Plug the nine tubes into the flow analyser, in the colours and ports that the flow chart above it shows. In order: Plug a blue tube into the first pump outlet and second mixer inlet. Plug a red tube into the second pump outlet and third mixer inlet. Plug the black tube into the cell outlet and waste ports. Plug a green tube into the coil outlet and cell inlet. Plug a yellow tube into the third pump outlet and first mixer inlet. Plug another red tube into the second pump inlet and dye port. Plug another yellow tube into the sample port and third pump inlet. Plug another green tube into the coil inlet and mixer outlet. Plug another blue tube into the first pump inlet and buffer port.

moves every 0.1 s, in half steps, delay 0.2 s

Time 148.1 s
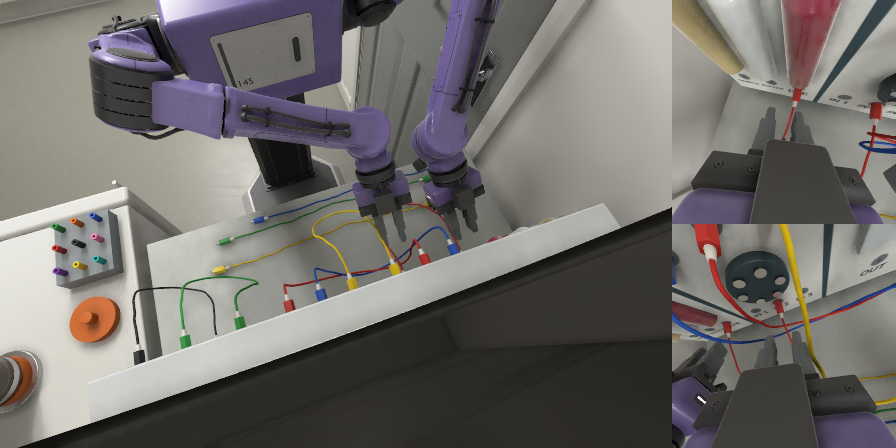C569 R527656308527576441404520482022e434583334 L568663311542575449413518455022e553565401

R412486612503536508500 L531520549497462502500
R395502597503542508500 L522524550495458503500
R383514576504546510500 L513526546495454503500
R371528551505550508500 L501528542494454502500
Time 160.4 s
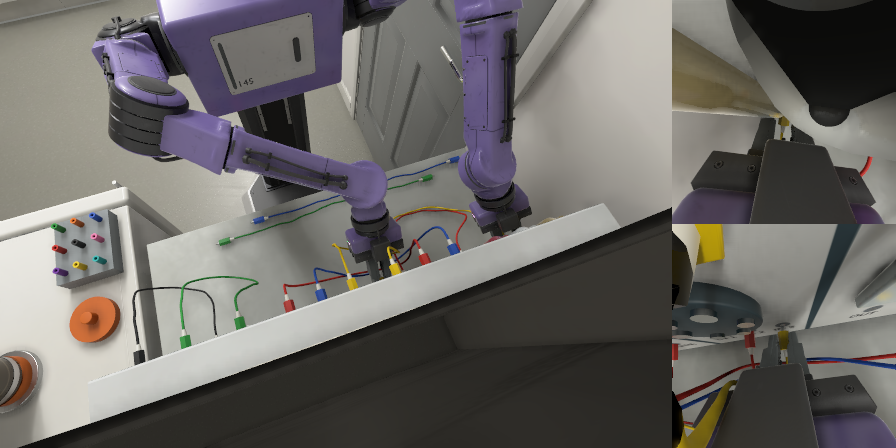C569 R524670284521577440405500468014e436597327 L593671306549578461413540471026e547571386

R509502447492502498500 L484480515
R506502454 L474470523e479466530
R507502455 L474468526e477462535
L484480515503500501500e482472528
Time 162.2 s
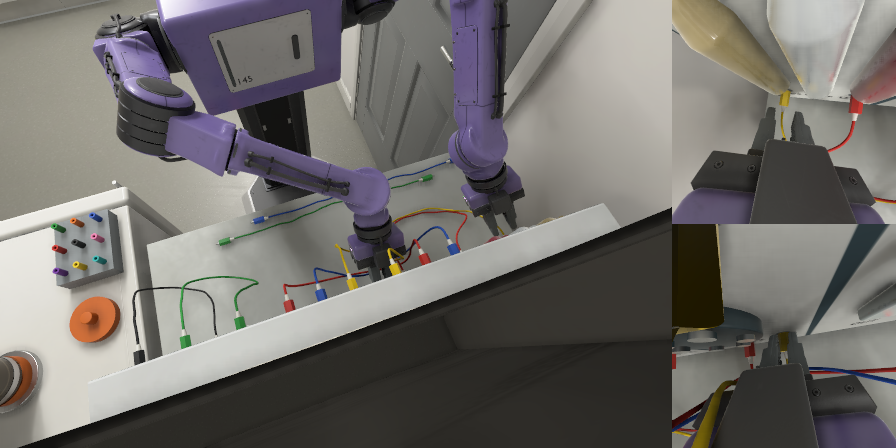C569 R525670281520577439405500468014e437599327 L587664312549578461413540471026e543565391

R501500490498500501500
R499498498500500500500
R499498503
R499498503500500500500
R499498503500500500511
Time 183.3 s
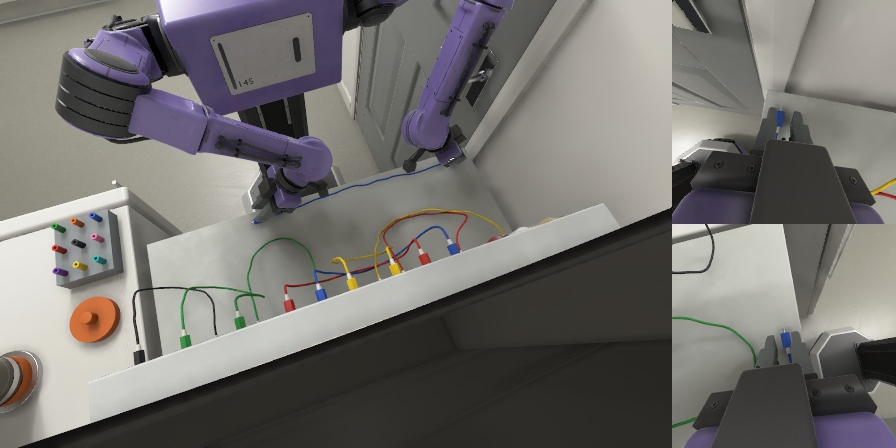C569 R454684329439577479467500595022e426586328 L579685371561577521533500405022e563572401

hold
hold
R494520499500496500500 L497516499
R492538498500492500500 L493532500
R492548498500492500500 L493542500
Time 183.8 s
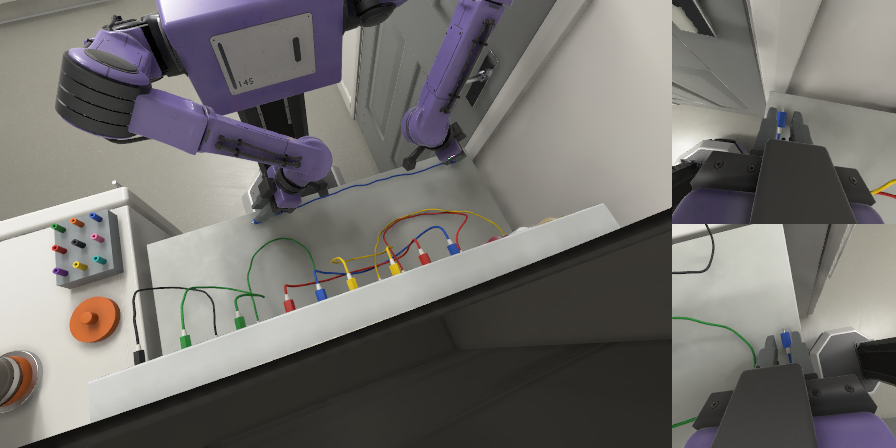C569 R454684328439577479467500595022e426586328 L579684371561577521533500405022e563572401

R496540498 L496538500
R499526498 L500526500
R500516500 L500516500
hold
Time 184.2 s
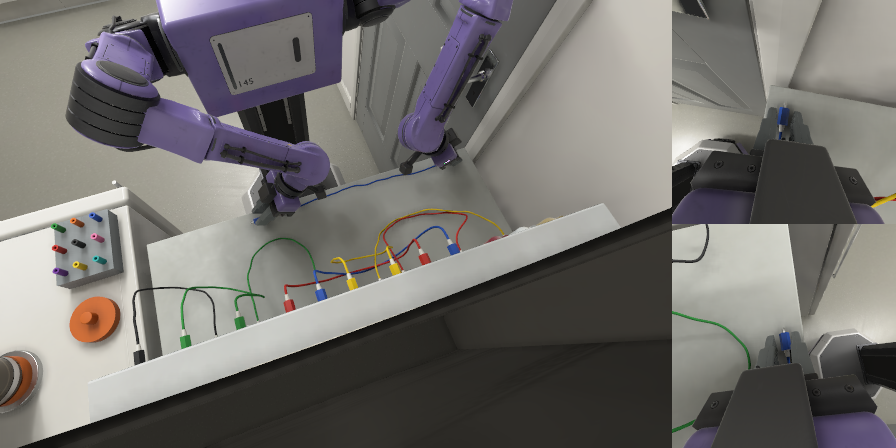C569 R453691328440577477464500593022e428591326 L578691371561577521533500405022e564576396

hold
hold
R498500501500500500487 L500500500500500500487
hold
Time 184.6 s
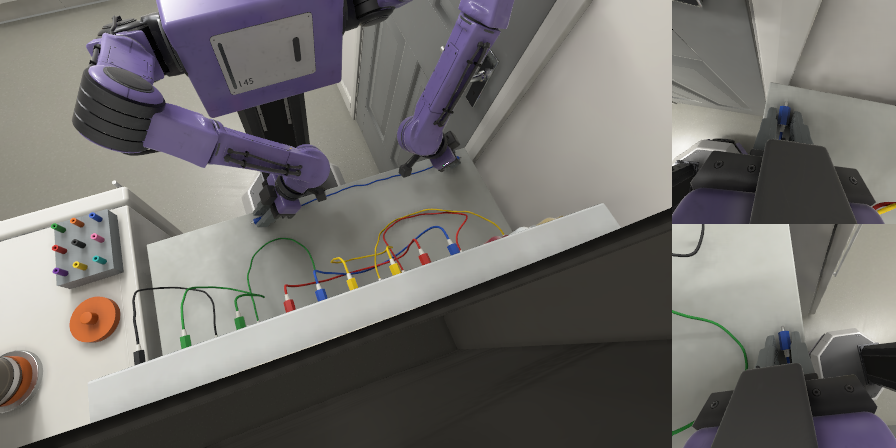C569 R453692328440577477464500593022e428591326 L578692371561577521533500405022e564577396

hold
R500500500
R503496501500498500494 L500496500
R506474501499494498500 L501474497502504499494
R515450502498488497500 L501450494502510499500
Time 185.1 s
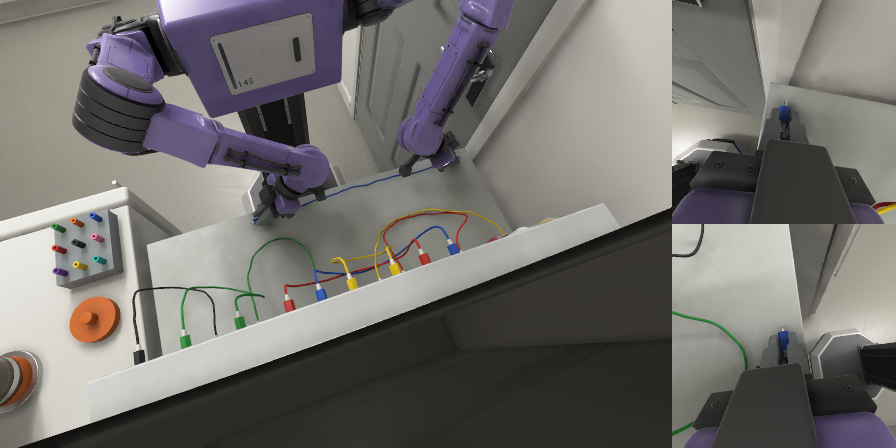C569 R453692328440577477464500593014e428591326 L578692371561577521533500405015e564577396

R538430507497478492500 L506432487503522498500
R563424514496468490500 L509430480503534498500
R588426520495460489500 L514436470505542497500
R604434522494456490500 L517444463505544497500
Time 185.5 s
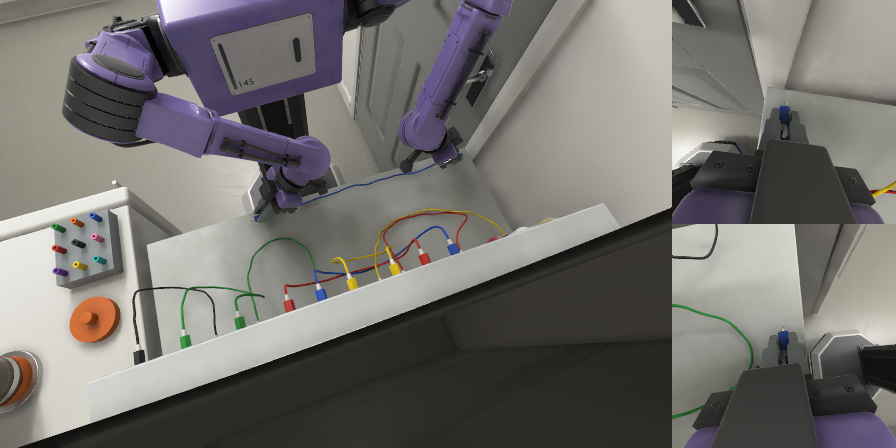C569 R457684329444578471456502590014e427584330 L579684370562576517525501403014e561570402

R614442523493454488500 L516452457507546496500
R618448522494454487500 L514456455507546496500
R620450521494454487500 L513460454507546496500
R618452518494454487500 L513460454505544497500
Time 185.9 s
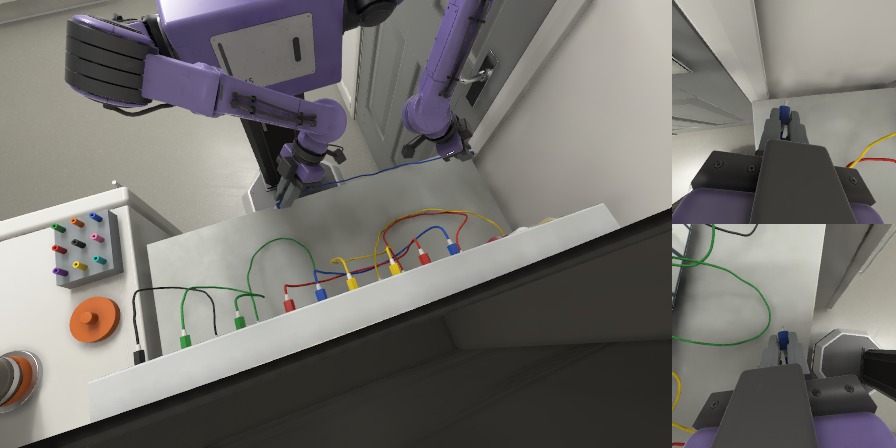C569 R475673333459580456435509575014e433578338 L582675364566575503499504400014e557564409

R620454514494454487500 L514462451505546497500
R621458511495454484500 L513464449505546497500
R621462504495454484500 L509466447505546497500
R617466497493454485500 L508468445505546497500
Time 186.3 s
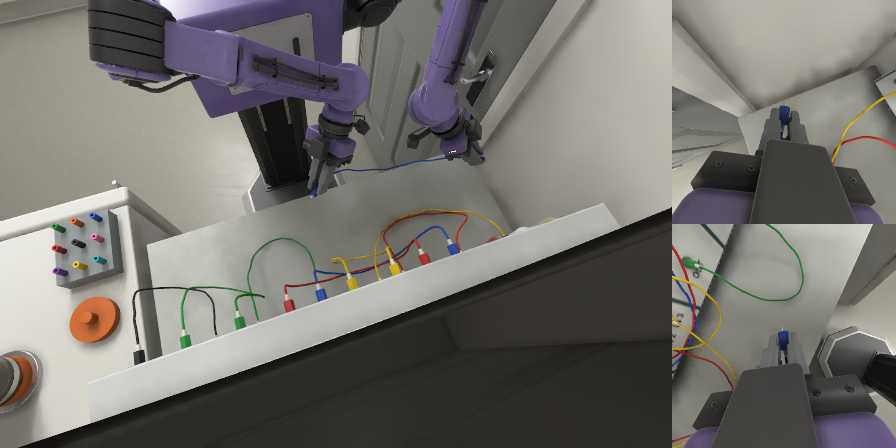C569 R495665336479581445418516555014e439577344 L584668355566574487472508404014e556562415

R613470488494454487500 L505470445505544497500
R609474481494454487500 L504474443505546497500
R606478469493454485500 L499478439505546497500
R600484456493454485500 L496484437505546497500
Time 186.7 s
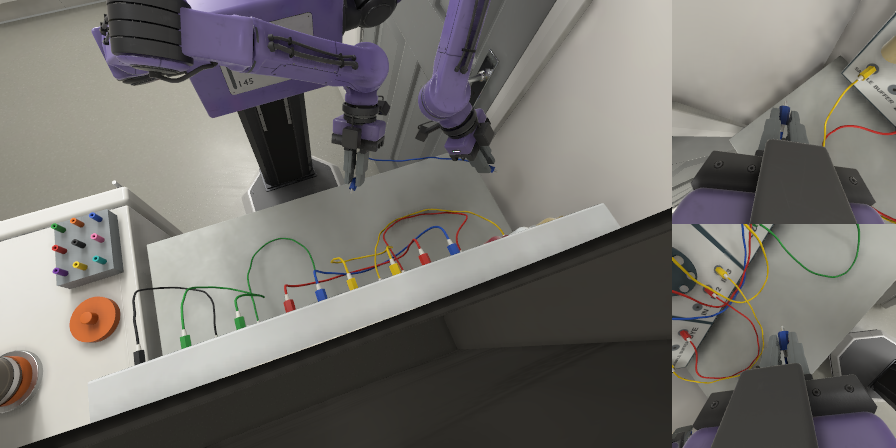C569 R515659336501579439408524531014e443578346 L585663346562573472448512415014e556561419

R594492439493454485500 L490490431505546497500
R586498420496454486500 L483500428505546497500
R576506400496458486500 L477514422505544497500
R564512384495462489500 L472526421505542497500
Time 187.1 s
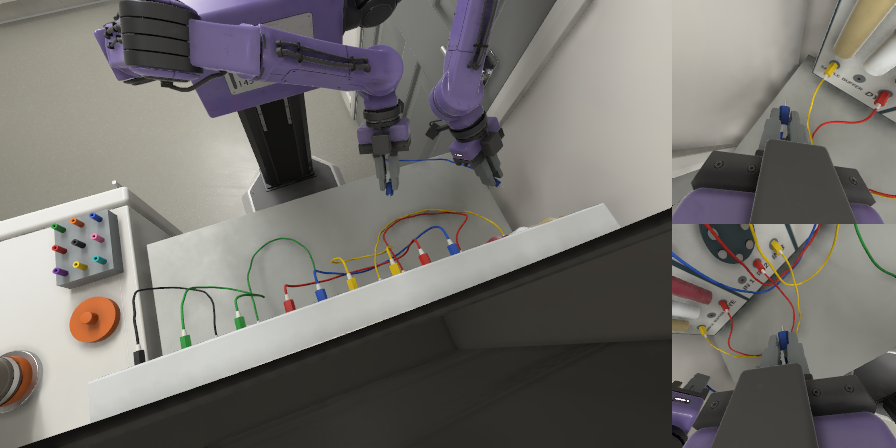C569 R532656329523576440405532504014e444583342 L585660335554573459427516433014e558562418

R551524375496468490500 L468538419506538498500
R542532375496472490500 L468542419504536500500
R530544386497476492500 L476540416503532498500
R520552405496480493500 L485532417502528499500
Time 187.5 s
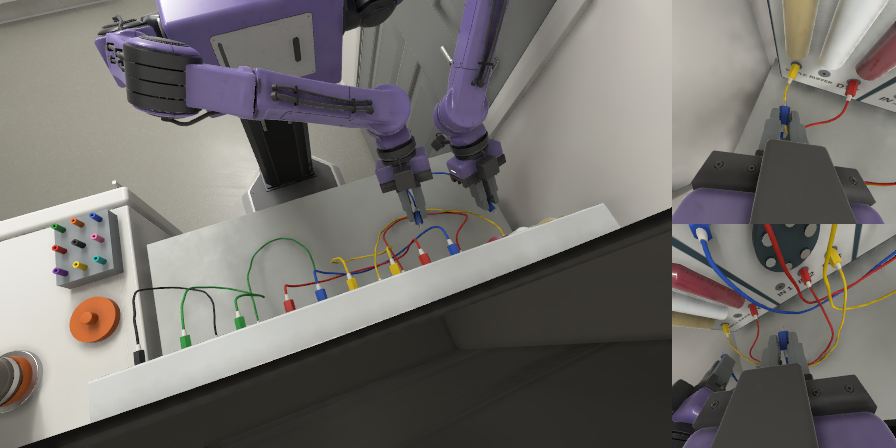C569 R544658310540573445409537483014e442592334 L580665322544574449414519453014e560566408

R512558436497484495500 L497520428502520499500
R508558464 L504510446
R502542485 L507502470500504500500
hold
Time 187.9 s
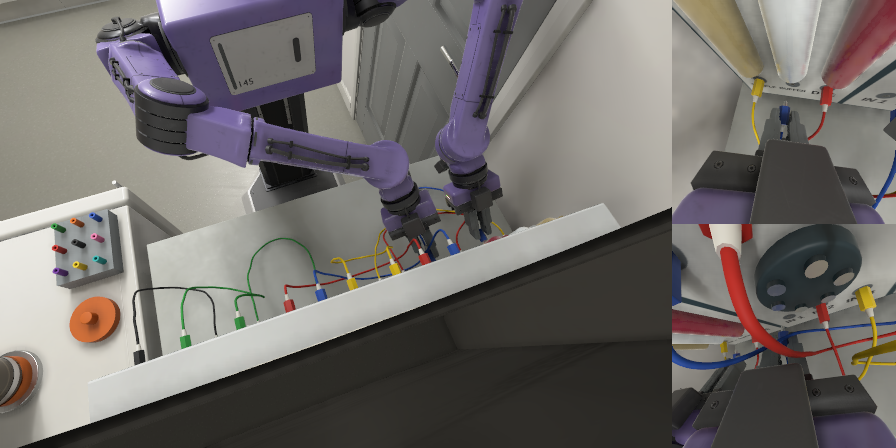C569 R548667295549571449413540472014e442602329 L578670308536575444408521468014e560571398

L501498497
hold
hold
hold
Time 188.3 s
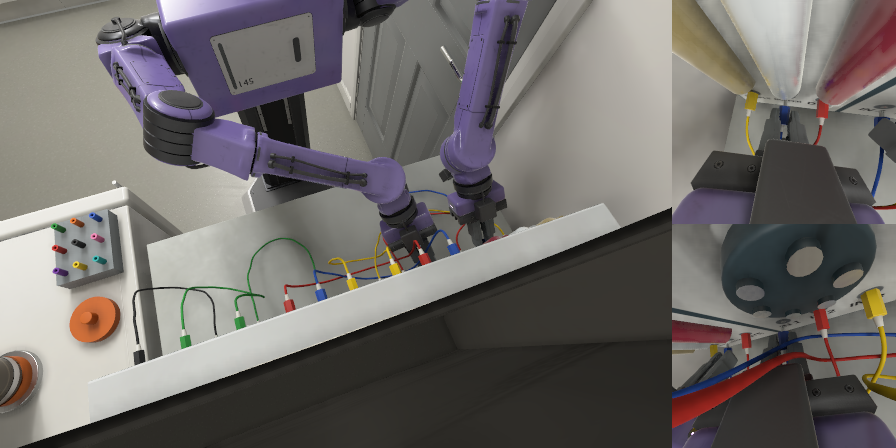C569 R548670294550570449413541471014e442604329 L579670305536575444407520468014e560572397

hold
hold
L499500503
hold
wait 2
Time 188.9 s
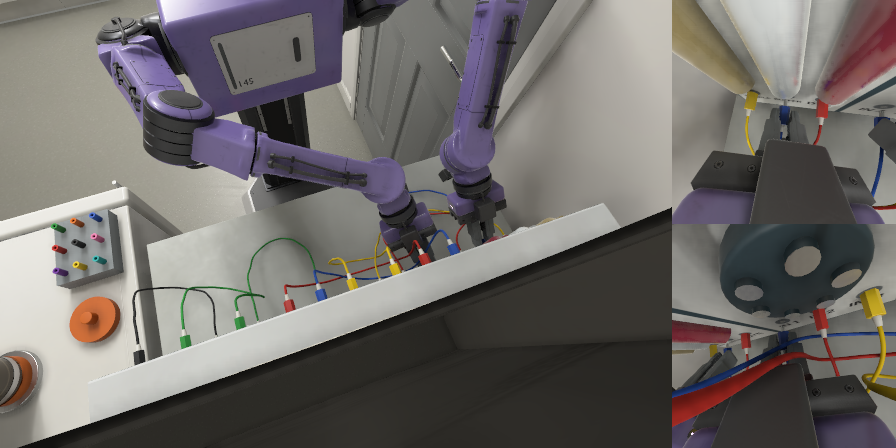C569 R548671294550570449413541471014e442604329 L579670305536575444407520468014e560571397

L501498494503502501500
L503498489
L504500483503502501500
L506500480
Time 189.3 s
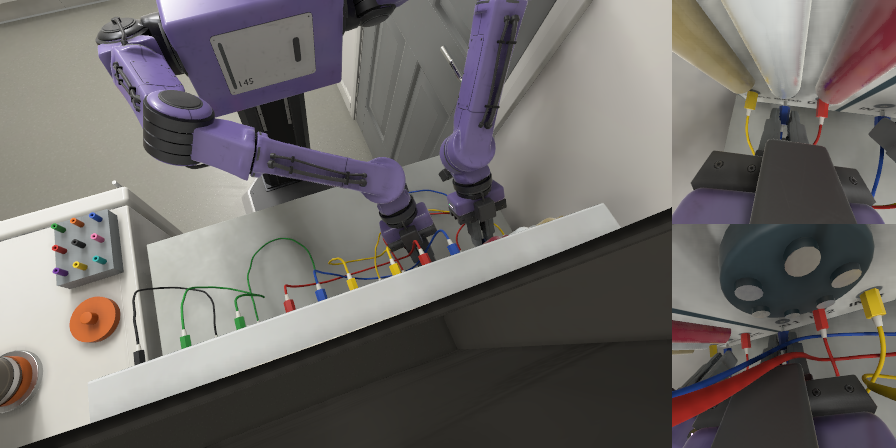C569 R548671294550570449413541471014e442604329 L579670305535575445407521469014e559571397

L507500474497502499500
L511500469
R500502500 L513500461494502499500e507520481
L516500454493502497500e509522480
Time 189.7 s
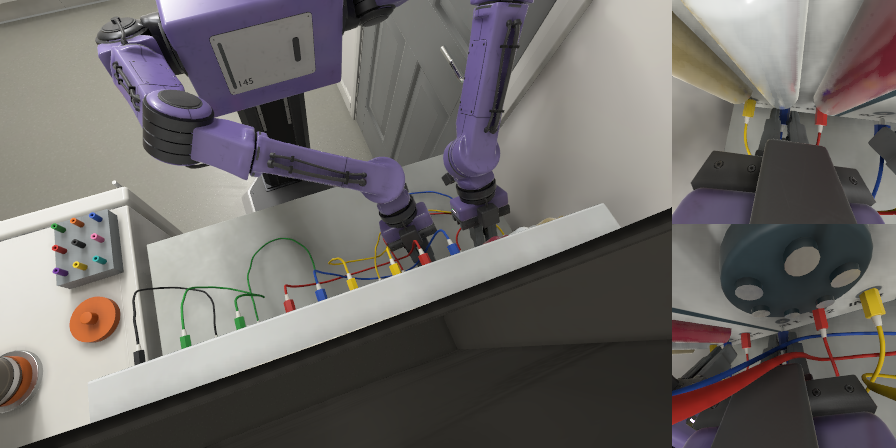C569 R548670294550570449413541471014e442604329 L580670302535576445407520470014e559572394

L516500457
L514500463
R503506489 L514500463
hold
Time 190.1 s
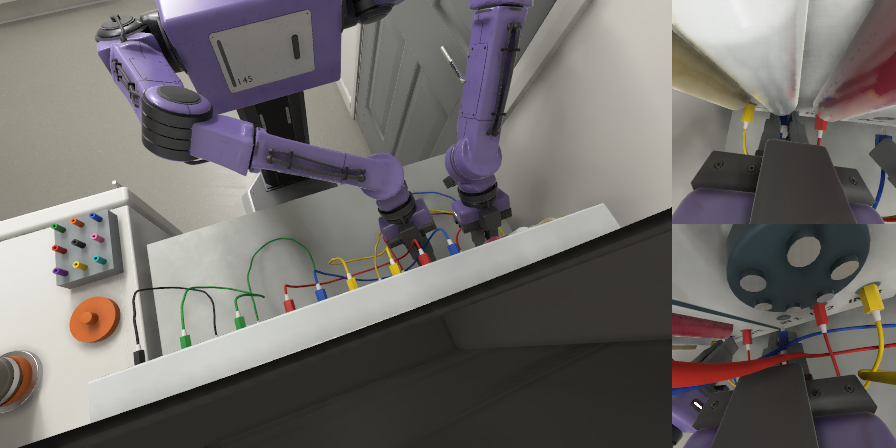C569 R548670296550570449413541471014e442604329 L580670301535576444407520470015e559574393

hold
hold
L506500480496502498500
L501500494499500498500
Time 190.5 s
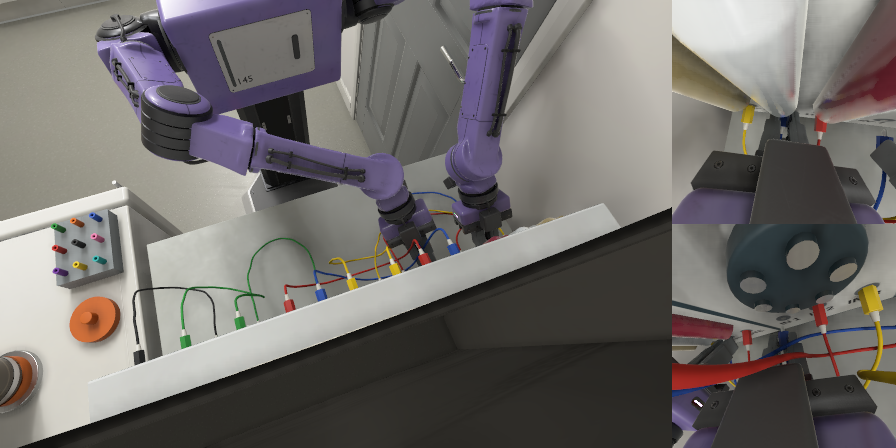C569 R548670295550570449413541471014e442604329 L580670300535576445407521469015e559574392

R504508491 L500498500500500500500
L498498504
hold
L497498502500500500511
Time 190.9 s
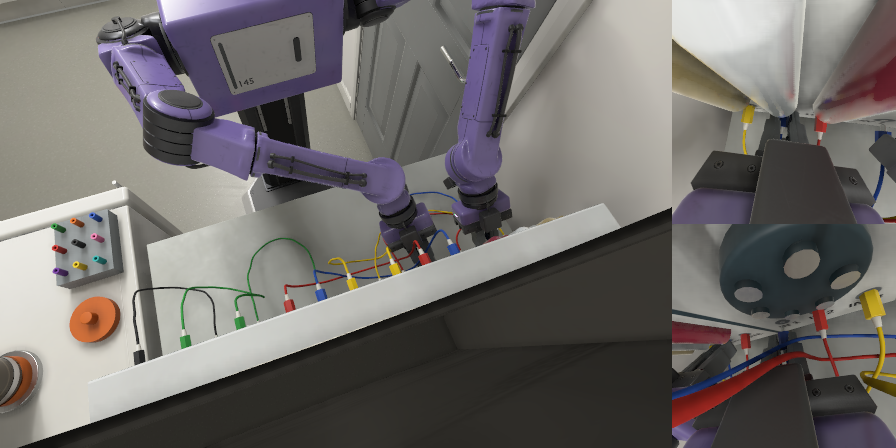C569 R548671294550570449413541471014e442604328 L580670300535576445407521469015e559573394

R498498501500498500500 L498498504
R498498497
R500498488
R503500479499502498500
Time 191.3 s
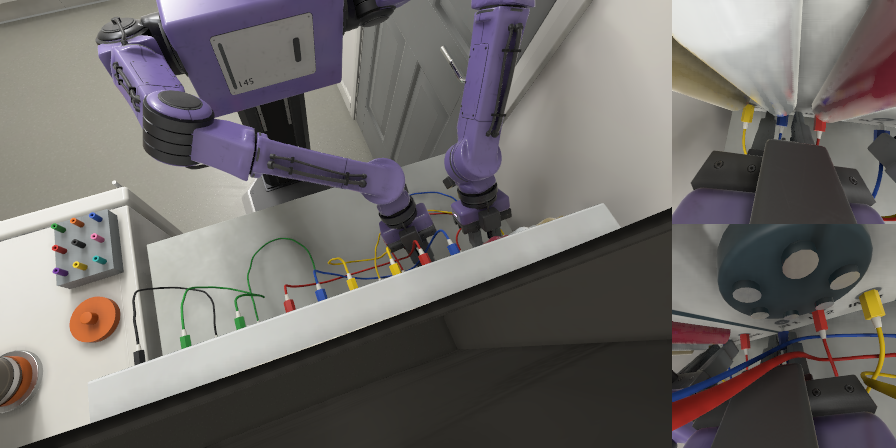C569 R548671294550570450413540471014e442604328 L580670301535576445407521469026e559573394

R505502471
R504502462496504498500 L497498499
R506504454494504499500 L492488510
R507504444492506498500 L487480520
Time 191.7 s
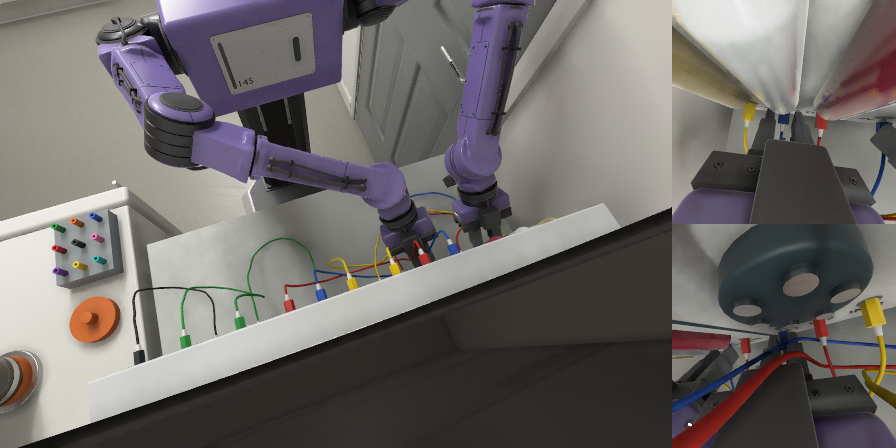C569 R549671291550570449414541471014e442605328 L580670302535576445407521469026e559573394

R506504446 L483472530
L481470533
L488482519
R503504453 L495496503
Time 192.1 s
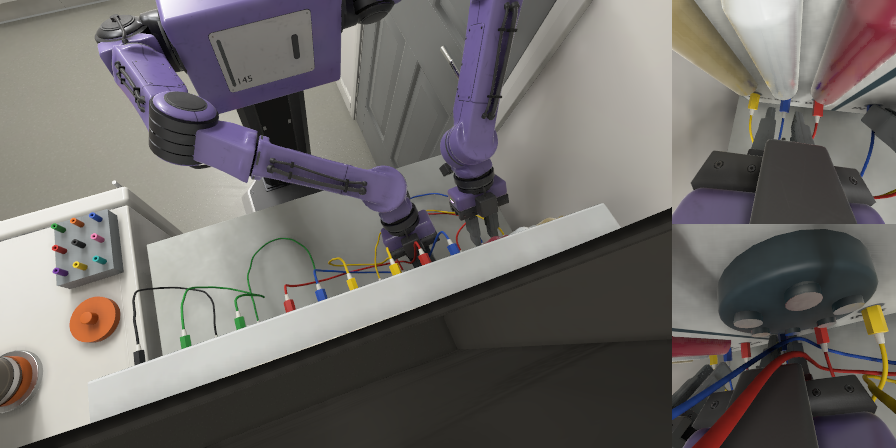C569 R549671290550570449413541471014e443607329 L577664308535575444407521469026e558568400

hold
hold
R504504455 L505508490
R504504457
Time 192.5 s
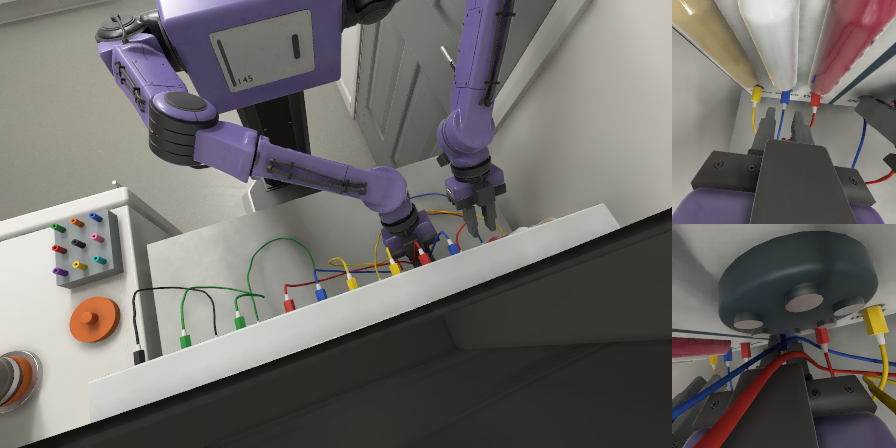C569 R549671290550570449414541471014e443607328 L576663310535575445407521469026e557567402

R503502475496502498500
R499500491499500498500
R500500500500498500500
R498500504
R498500504
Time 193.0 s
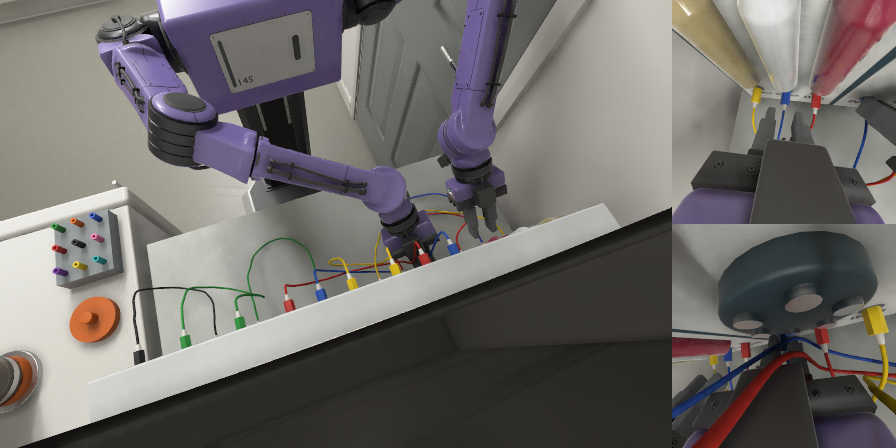C569 R549671290551570449414541470014e442605328 L576663309535576445407521469026e557567402

R498500504500500500511
hold
R499500503
hold
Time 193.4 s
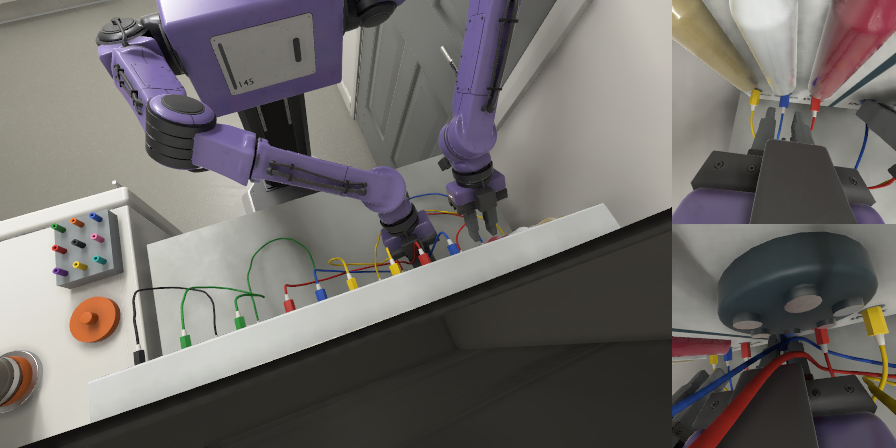C569 R549671290551570449414541470025e442605328 L576664308535576445407521469026e557567402

R499500498 L499500498
hold
hold
L498498501
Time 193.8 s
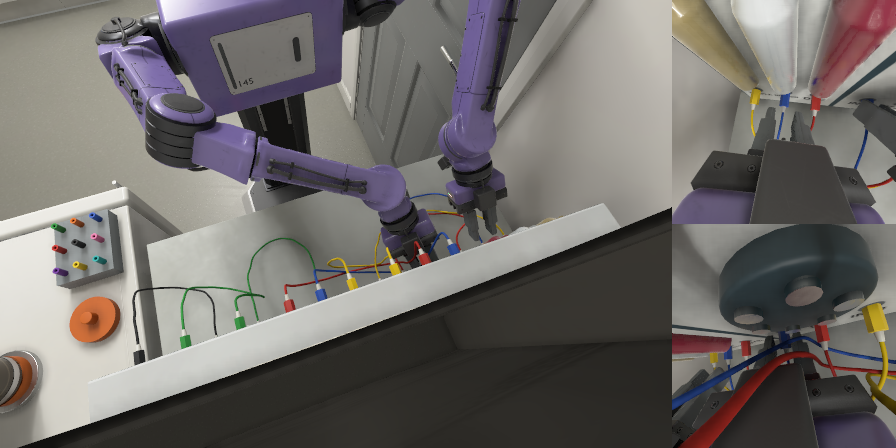C569 R549670291551570449414541470025e442605328 L576664308535576445407521469026e557567402

R497496502
R488482510
R476464522 L499500503
R472450534 L494494513
R475446542 L488486526
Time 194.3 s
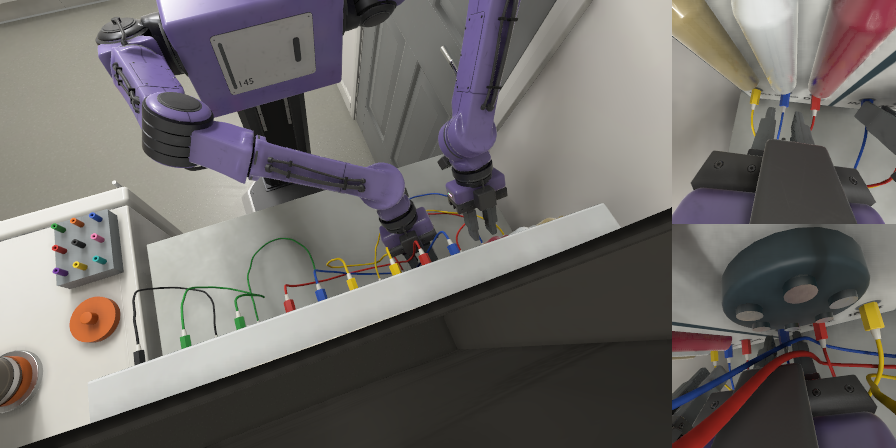C569 R547668292551570449414541470025e440602328 L576664308535576445407521469026e557567402

R486442545 L485482536
R496442545498502501497 L487482539500500500497
R491452560 L487486536
R482468580497502499500 L489488535
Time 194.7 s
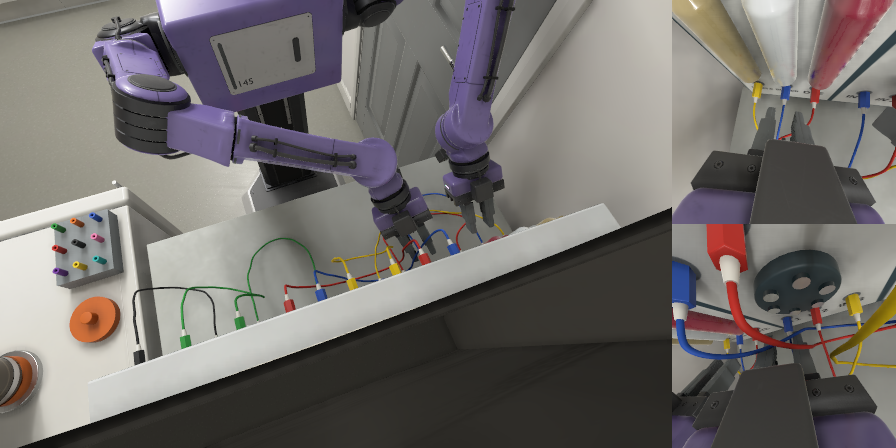C569 R544658299551569449414541470023e436594329 L574661313535576445407521469023e556564407

R470486602 L488490534
R464498612499502498500 L487488532
R460512617500502500500 L488488529
R460526613498502501500 L490490525
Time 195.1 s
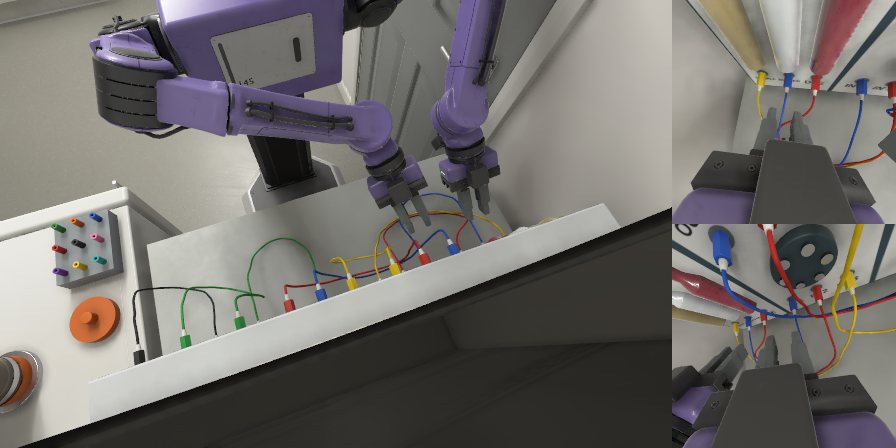C569 R540654314551568447414541470022e434586333 L572659319535576445407521469023e555562412

R460546598498502501500 L491494520
R465558576 L494500513
R479564549500502500500 L501512502
R495558522 L507524493
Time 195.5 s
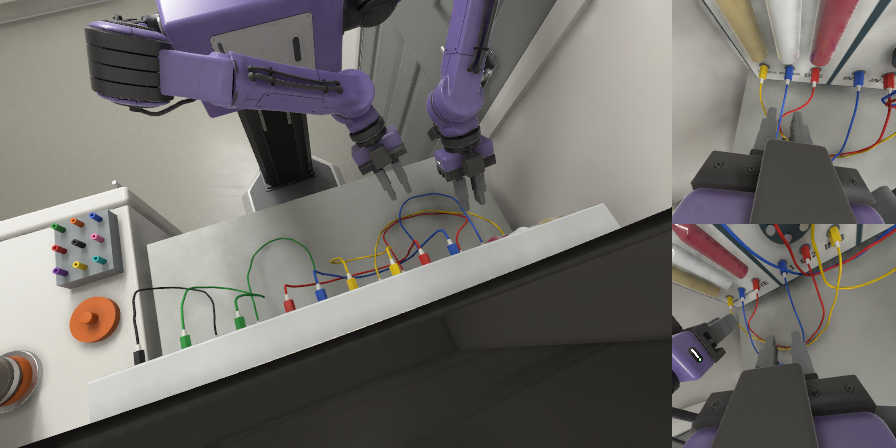C569 R533661332550568446413541471022e436582337 L570658323535576445407521469023e554560416

R503540505 L508524490
R504520500
hold
hold
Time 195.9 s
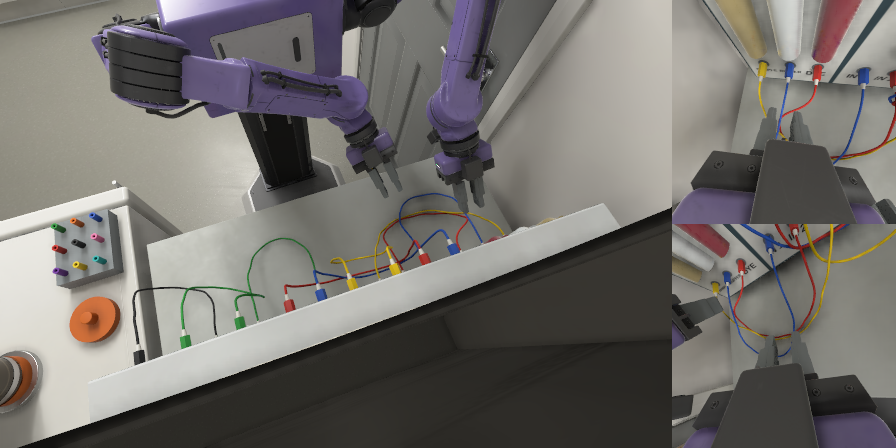C569 R532668334550568446413541472022e440585337 L572661322535576445407521469023e556562413

hold
hold
hold
hold
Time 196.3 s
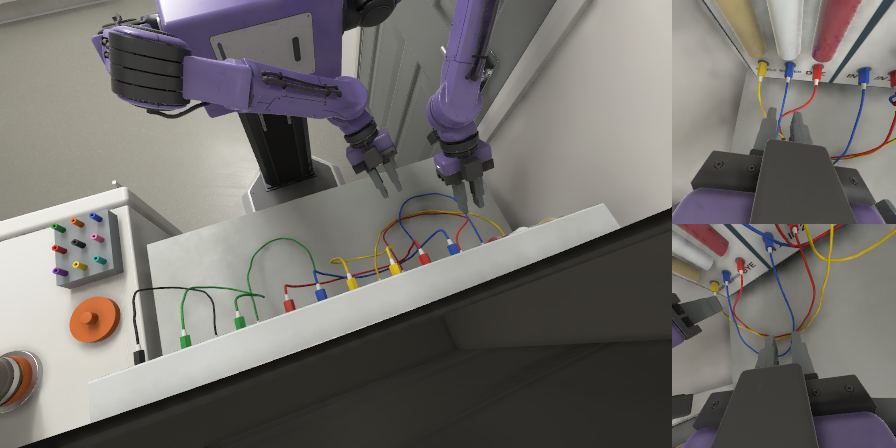C569 R532668335550568446413541472022e440585337 L571661322535576445407521469023e556562413

hold
hold
hold
hold
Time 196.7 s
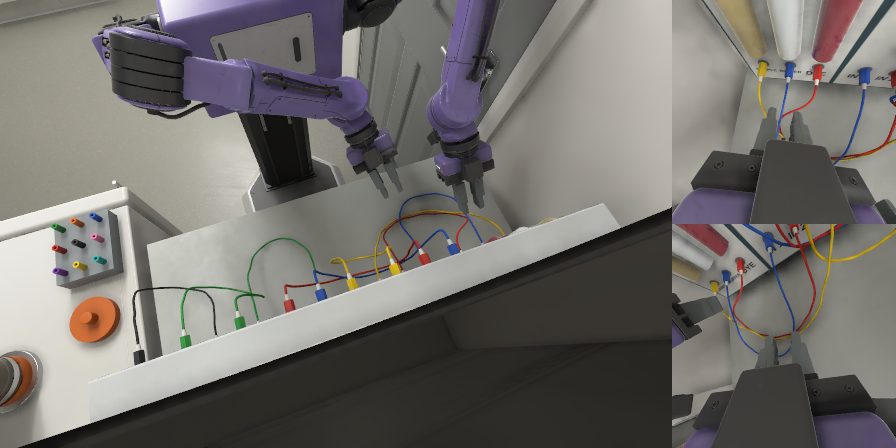C569 R532668335550568446413541472022e440585337 L571661322535576445407521469023e556562413

hold
hold
hold
hold
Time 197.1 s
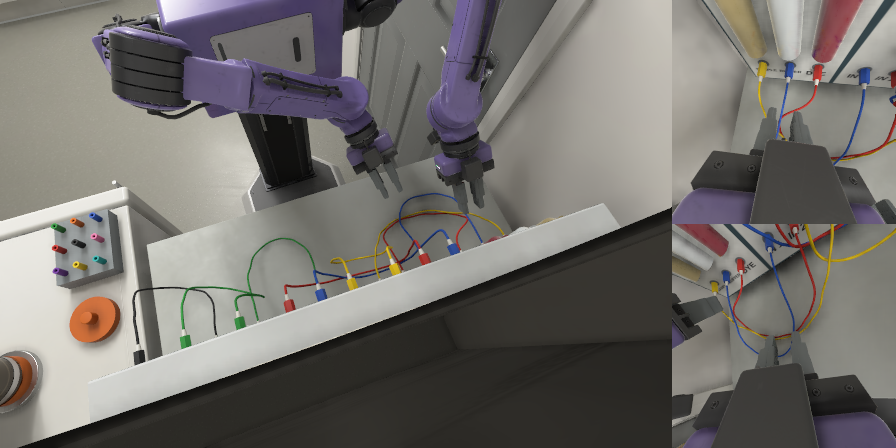C569 R532668335550568446413541472022e440585337 L571661322535576445407521469023e556562413

hold
hold
hold
hold
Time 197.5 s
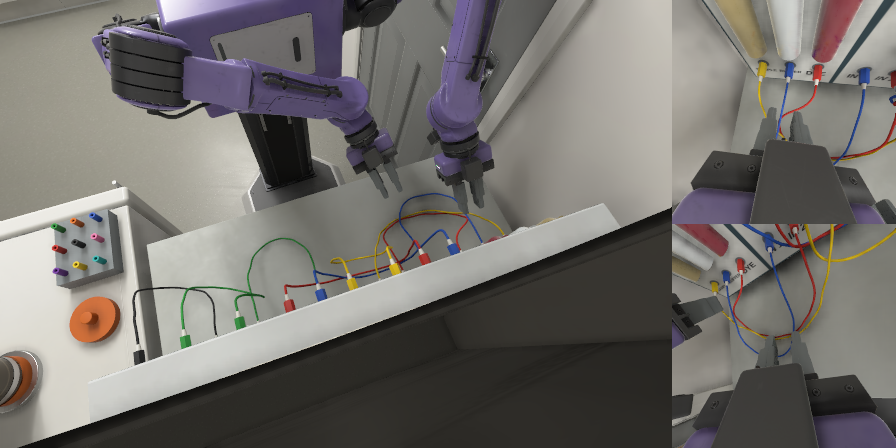C569 R532668335550568446413541472022e440585337 L571661322535576445407521469023e556562413

done
